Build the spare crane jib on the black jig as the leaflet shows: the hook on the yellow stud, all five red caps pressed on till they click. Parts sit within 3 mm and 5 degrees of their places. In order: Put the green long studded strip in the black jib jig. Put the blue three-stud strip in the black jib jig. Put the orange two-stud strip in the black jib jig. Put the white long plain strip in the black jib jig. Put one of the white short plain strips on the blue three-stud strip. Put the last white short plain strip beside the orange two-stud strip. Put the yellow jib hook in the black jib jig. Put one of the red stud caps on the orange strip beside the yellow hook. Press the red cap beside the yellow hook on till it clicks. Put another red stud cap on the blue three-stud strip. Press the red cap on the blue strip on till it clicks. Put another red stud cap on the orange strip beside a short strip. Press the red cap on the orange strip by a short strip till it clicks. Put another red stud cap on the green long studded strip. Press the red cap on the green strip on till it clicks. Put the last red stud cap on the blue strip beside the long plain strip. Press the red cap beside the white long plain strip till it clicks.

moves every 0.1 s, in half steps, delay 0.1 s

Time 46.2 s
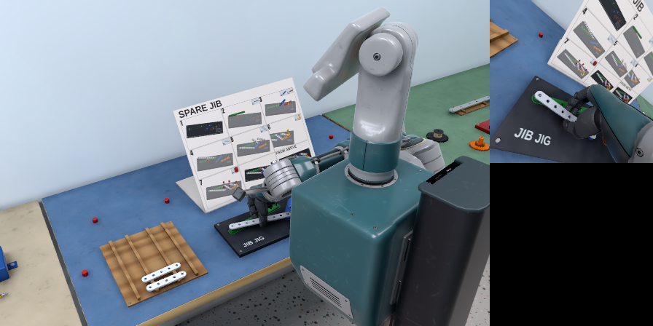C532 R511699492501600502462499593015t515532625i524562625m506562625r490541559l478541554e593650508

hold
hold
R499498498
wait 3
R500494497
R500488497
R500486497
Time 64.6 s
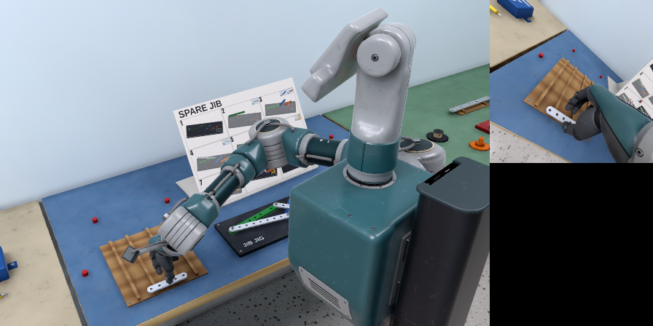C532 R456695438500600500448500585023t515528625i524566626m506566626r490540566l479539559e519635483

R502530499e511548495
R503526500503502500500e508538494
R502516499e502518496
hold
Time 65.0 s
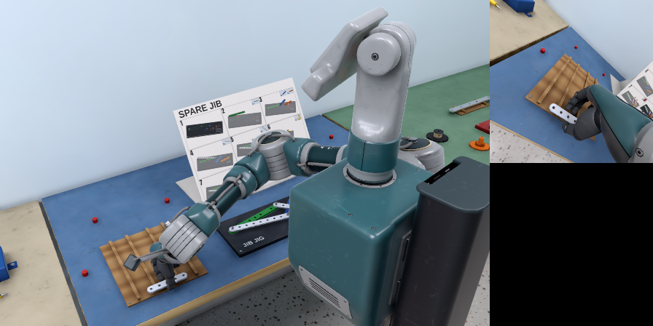C532 R456701438500600500449500586023t515528625i524566626m506566626r490540566l479539559e520644482

hold
hold
Rt500505500i500493500m500494500
hold
Rt500505500i500493500m500494500
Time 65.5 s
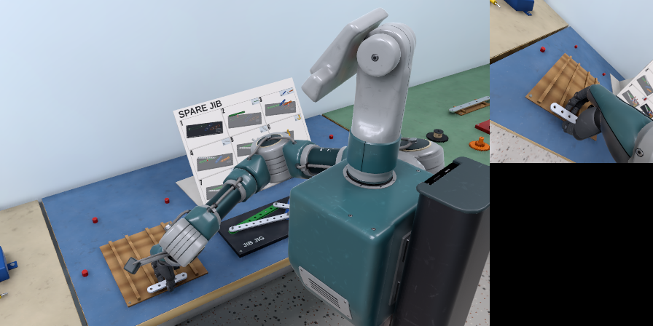C532 R456702438500600501449500586018t515530625i524563626m506563626r490540566l479539559e520644482

Rt500502499i500497499m500499499
Rt501507497i499496498m500498498r500500498l500500499
Rt501508497r500500497l500500497
Rt501508498m500497499
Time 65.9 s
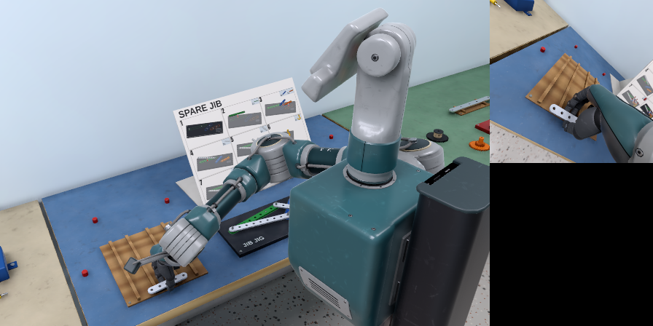C532 R456702438500600501449499586015t515531624i524560626m506561625r490540565l479539559e520644482

Rr500500497
Rr500500497l501501498
hold
hold
R502476499r500501498l500501498e504504502
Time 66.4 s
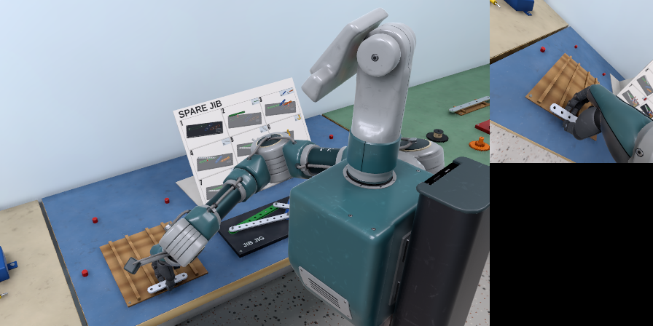C532 R456702438500600501449500586015t515531624i524560626m506561625r490540561l479540555e520644482

R502452499
R507434503
R515428511500502500500
R536444531500506500500e521458537
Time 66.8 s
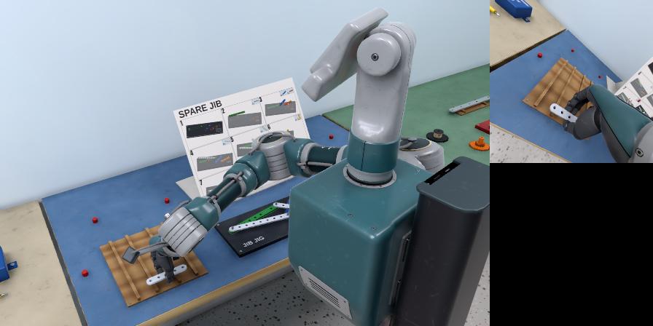C532 R457693439500600501449499586015t515531624i524560626m506561625r490541559l479541553e521643483

R555468549500508500500e537436555
R570486563500508500500e554428565
R577496570500508500500e567446563
R580500571500510500500e578460562
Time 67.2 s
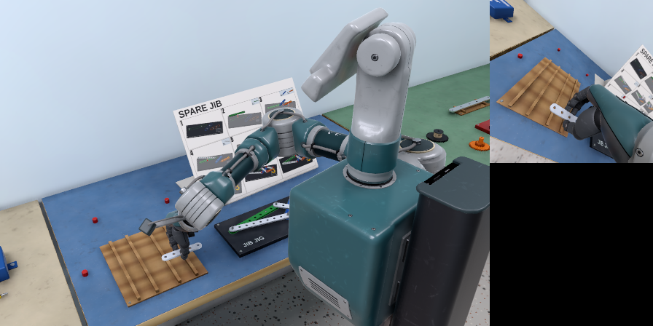C532 R467685448500600501453499588015t515531624i524560626m506561625r490541559l479541553e528631493

R580500571499510498500e584460556
R579498569499510498500e588468551
R579500569502510499500e597486546
R580500571502510499500e605494541
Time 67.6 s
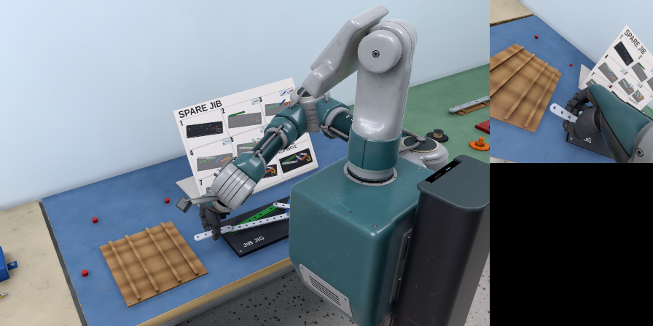C532 R484685464499600500459500591015t515531624i524560626m506561625r490541559l479541553e546623505

R577498570502510499500e608486534
R577502570499510498500e613490525
R577498570499510498500e620492517
R579498569502510499500e622496509
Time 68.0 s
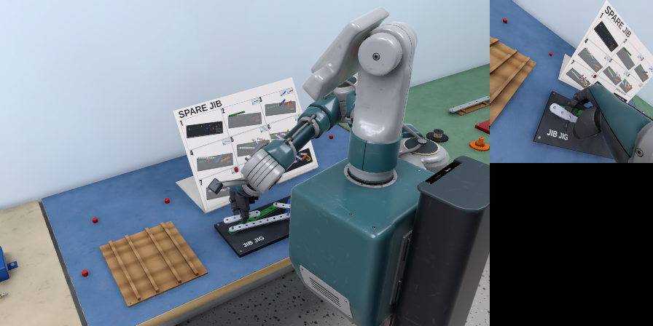C532 R501685480500600500466500594015t515531624i524560626m506561625r490541559l479541553e569621512

R579498569502510499500e621494497
R579500569500510500500e630502489
R577500570500510500500
R579500569502510499500
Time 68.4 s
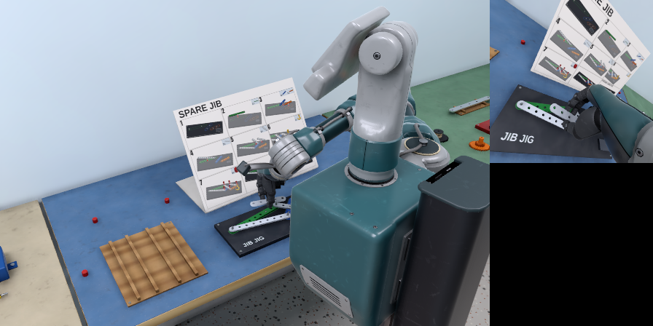C532 R518685496500600500473500596015t515531624i524560626m506561625r490541559l479541553e596620512

R577498570502510499500
R577500570500510500500
R575502567500510500500
R560518553
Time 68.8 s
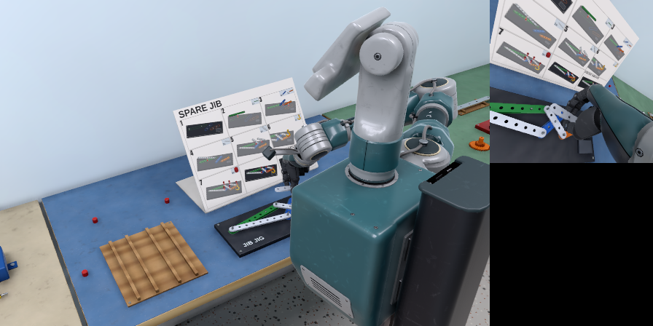C532 R535685512500600500480500598015t515531624i524560626m506561625r490541559l479541553e620621505

R540536535503504500500
R520544518
R508542504500502500500
R502524499
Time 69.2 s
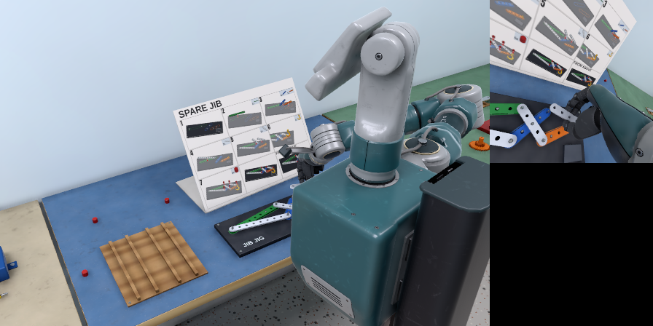C532 R545693521500600501484499599015t515531624i524560626m506561625r490541559l479541553e629623499

hold
R499500496
hold
hold
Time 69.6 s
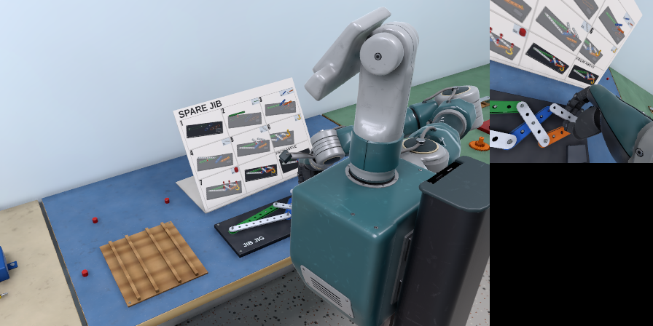C532 R545695521500600500484500599015t515531624i524560626m506561625r490541559l479541553e629624499

R498502497
R495506496500498500500
hold
hold
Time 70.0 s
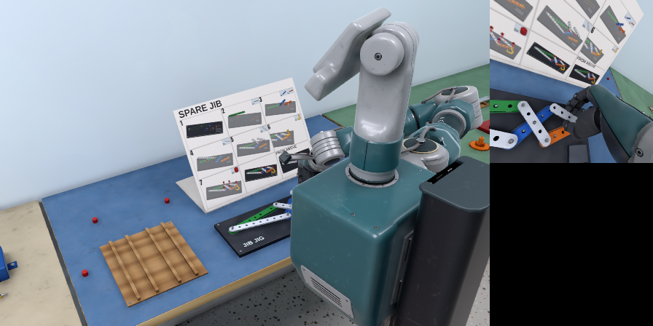C532 R544696520500600500484500599015t515531624i524560626m506561625r490541559l479541553e629624500

hold
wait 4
R500504497
R499510498500498500500
R499514498e497496502
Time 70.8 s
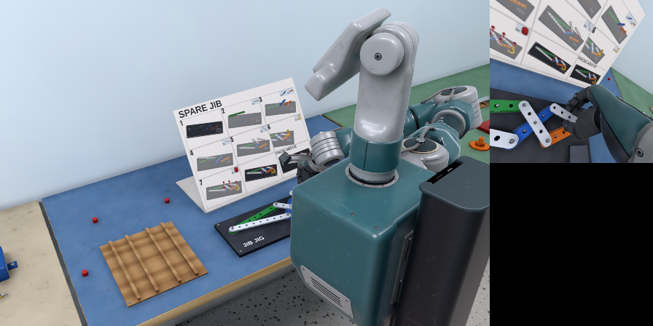C532 R544697520500600500484500599015t515531624i524560626m506561625r490541559l479541553e629624500

R500514497
hold
R500502497
hold
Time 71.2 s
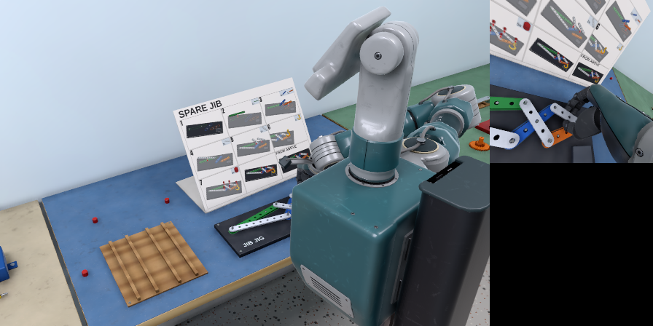C532 R544699521500600500483500598015t515531624i524560626m506561625r490541559l479541553e628624500

hold
Rt500503499i500498499m500498499
Rt501500500i500500501m500499500
Rt500499500i500501500m500501500
Rt500499500i500502500m500502500
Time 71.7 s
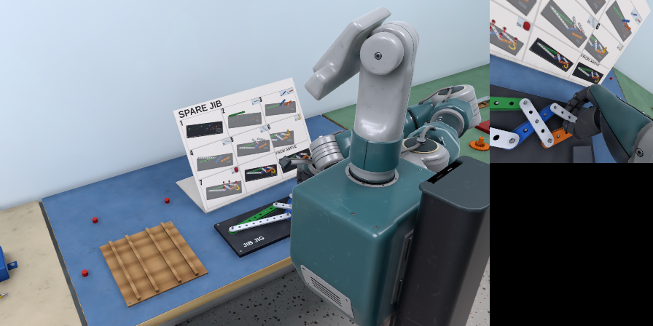C532 R544699521500600500483500598016t515530624i524561626m506561626r490541559l479541553e628624500

Rt500498500i500502499m500503500
Rt500497500i500503500m500503500
Rt500497500i500505500m500504500r500500501l500500501
Rr500500502
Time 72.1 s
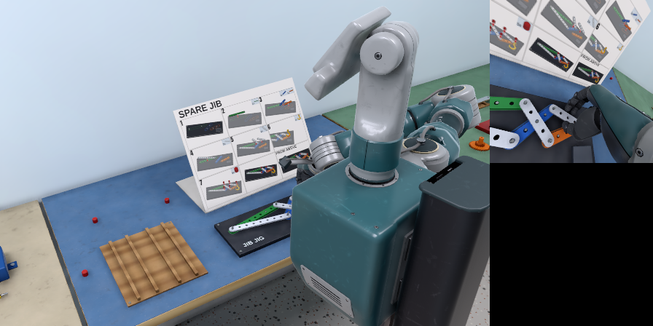C532 R544699521500600500483500598020t515529624i524563625m506564626r490541559l479541553e628624500

Rl500499502
Rr500500502
Rr500500502l500500502
Rl500500502
Rr500500502
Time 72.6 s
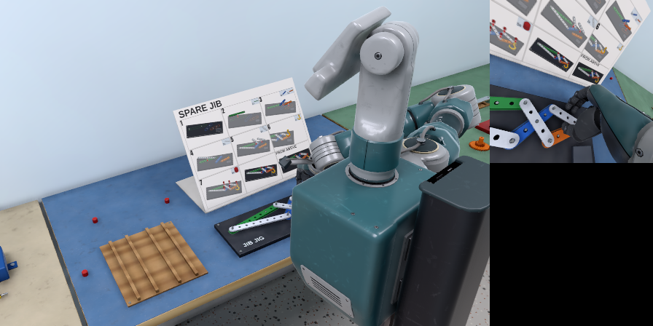C532 R544699521500600500483500598026t515527624i524567626m506567626r490541563l478540556e628624500

Rr500500502l500500502
hold
R500486497t500505500i500495500m500495500r500500502l501499502
R500464497t500504499i499497499m500497499r500500501
R508448504500494500500t500502500i500498500m500498500r500500501
R517444517500484500500t500501500i500499500m500499500
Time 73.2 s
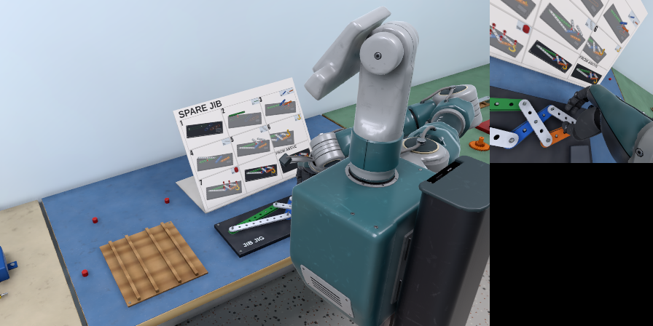C532 R544694521500600500482500598019t515530624i524564625m506564625r491541565l479539559e630622499

R530456528500474500500t500504499i500497499m500497499r499500498l500500499
R538476537500466500500t500499500i500499500m500499500r499500500l500500501
R540490543500462500500t500504499i500498499m500498499r500500499l500500499
R541498544500462500500t500499501i500500501m500501501r500500501l500500501
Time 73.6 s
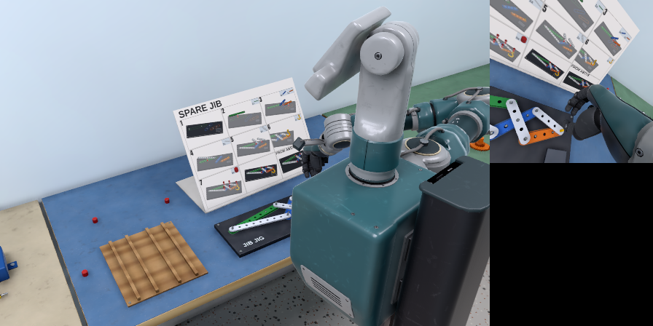C532 R550687526500600500466500594015t515532624i524562625m506562625r490541565l479539559e640622491

R540500543500462500500t500502500m500499500
R542500541500462500500t500503500i500499500m500498500r500500498l500500498
R542498541500462500500t500499500i500500499m500501500r500500501l500500501
R542498541500462500500i500501500m500501500l500500501
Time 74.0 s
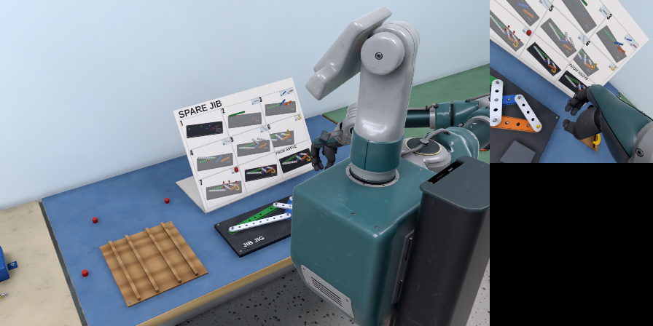C532 R559687536500600499441501581014t515533624i524562625m506561625r490540565l479539559e648622483

R542498541502462499500i500501500
R543500543502462499500
R543500543500462500500
R540498543500460500500
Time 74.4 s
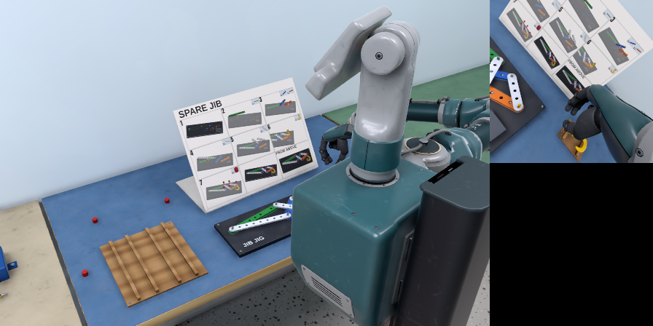C532 R568687546501600499421501561016t515531624i524562625m506562625r490540566l478539560e649621481

R539502541501462502500
R538508539501462502500
R531516530500470500500
R516526516502482499500
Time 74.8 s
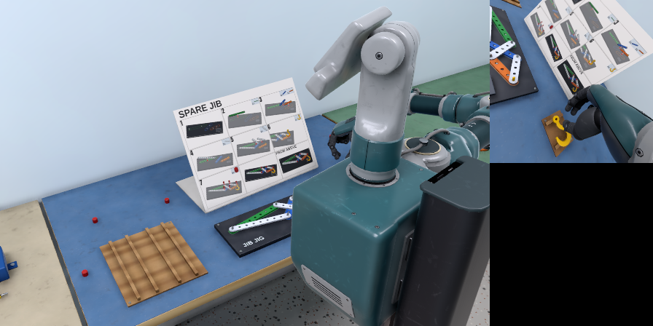C532 R577688556500600499407500537016t515531624i524562625m506562625r490540566l478539560e646621484

R508526504502492499500
R502512499
hold
hold
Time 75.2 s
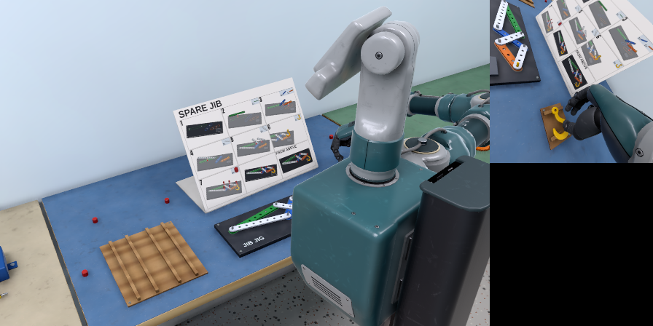C532 R579693559500600500404500529016t515531624i524562625m506562625r490540566l478539560e644622487

hold
R504518502500502500500
R506536505500506500500
R503540505
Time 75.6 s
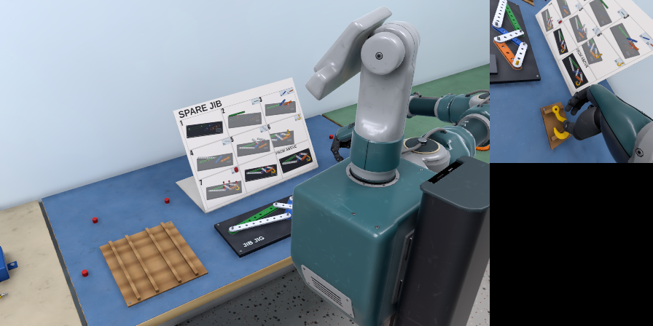C532 R580696559500600500405500530016t515531624i524562625m506562625r490540566l478539560e644622487

R500532500
R500518497
hold
hold
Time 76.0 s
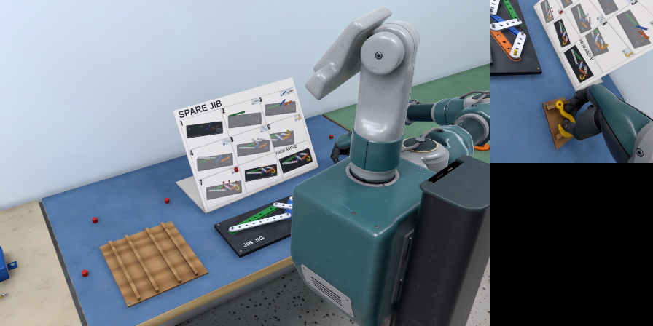C532 R580701560500600500405500532016t515531624i524562625m506562625r490540566l478539560e642622489

hold
Rt500502500i500499500m500498500
Rt500504500i500497500m500495500
hold
Rt500504500i500496500m500495500
Rt500503500i500496500m500495500
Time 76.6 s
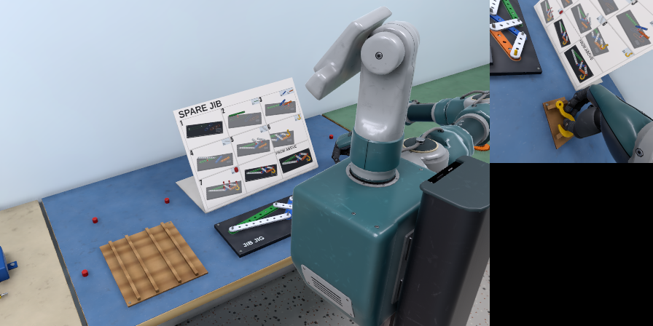C532 R580701560500600500405500532010t515534624i524560625m506558625r490540566l478539560e642622489

Rt500499500m500499500
Ri500496500m500501500
Rt500504499i499500500m500498499r500500499l501500499
Rt501510497i499499499m500495498r500500497l501500497
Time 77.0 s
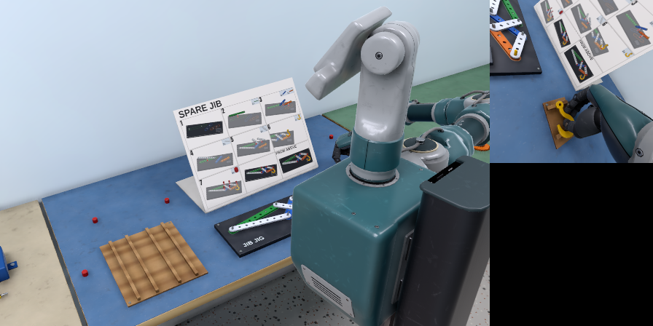C532 R580701560500600500405500532009t515533624i524556625m506557626r490540566l478539560e642622489

Rm500495498
Rt500507498i500498499r500500497
Rr500500497l500500497
hold
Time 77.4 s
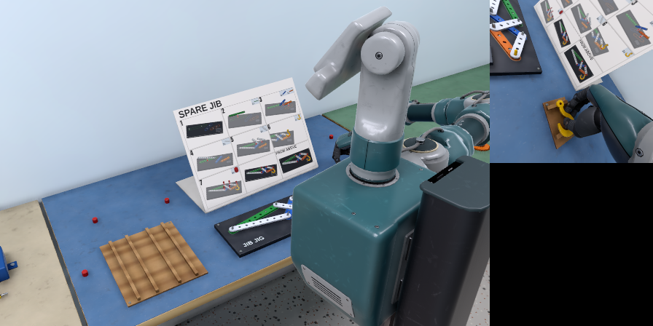C532 R580701560500600500405500532006t516536624i523557625m507556625r490540563l479539557e642622489

Rr500500497
Rr500500497l500501498
R498494497
R498474497
R499452496500502500500r500501499l500501499
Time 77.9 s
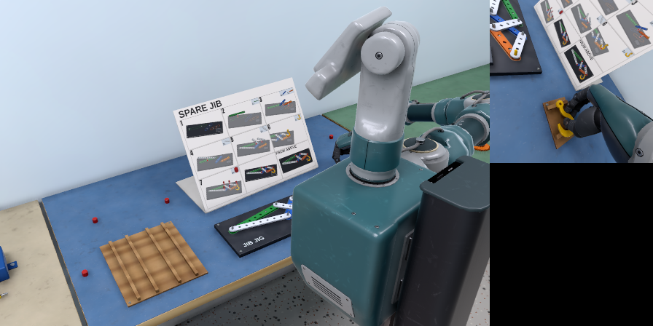C532 R580701560500600500405500532006t516536624i524557625m507556625r490540559l478540554e642622489

R496440488500510500500
R491440477500520500500
R487456468500530500500r500501499e527504466
R485476462500534500500
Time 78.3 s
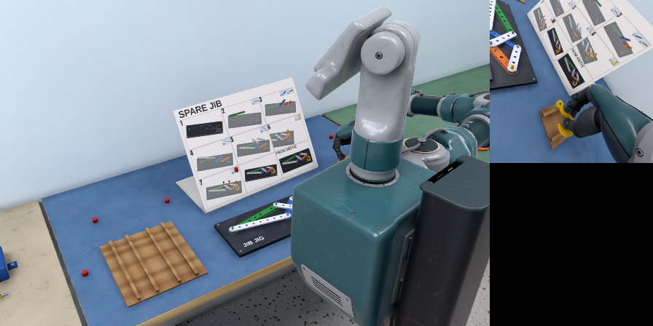C532 R579690558500600500408500539006t515536624i524557625m507556625r490541558l478541553e646621484

R484490460500536500500
R482496461500538500500
R482498461500538500500
R482498461500538500500
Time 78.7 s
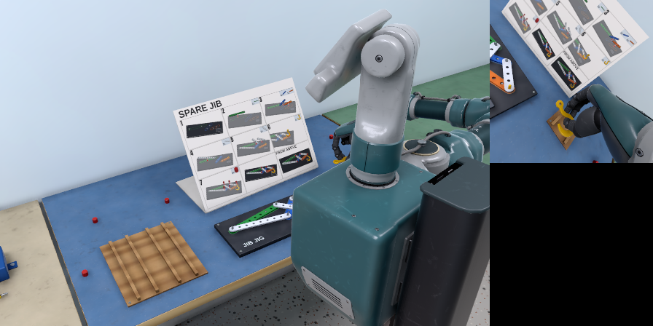C532 R576687550500600500421500562006t515536624i524557625m507556625r490542558l478541553e651622478

R482498461500538500500
R484498460500538500500
R484500460500538500500
R482500461500538500500
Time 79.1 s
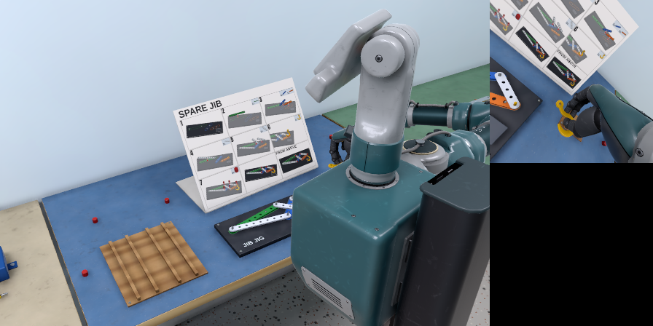C532 R572687542500600500441500581006t515536624i524557625m507556625r490542558l478541553e653621476

R482498461500538500500
R482498461500538500500
R482500461500538500500
R482500461500536500500
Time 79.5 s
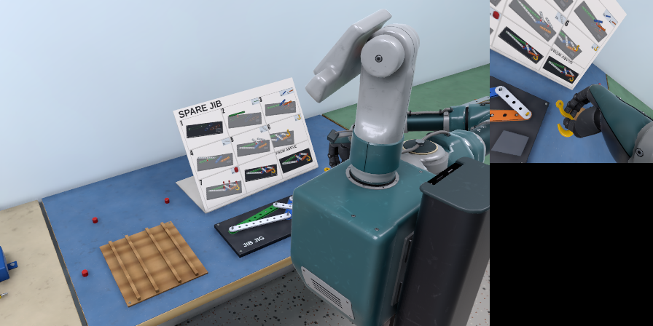C532 R569687534500600500466500594006t515536624i524557625m507556625r490542558l478541553e652621477

R481498460500536500500
R482498461500538500500
R482500461500538500500
R482502461500536500500
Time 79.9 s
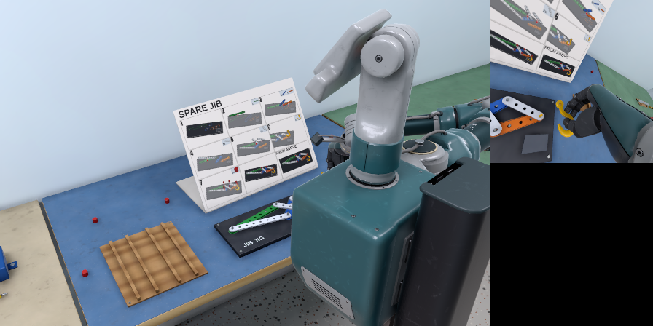C532 R565687526500600500493500600006t515536624i524557625m507556625r490542558l478541553e647622483

R484510460498536501500e459500542
R484520464500534500500
R490530475500524500500
R495536486500512500500e476502522
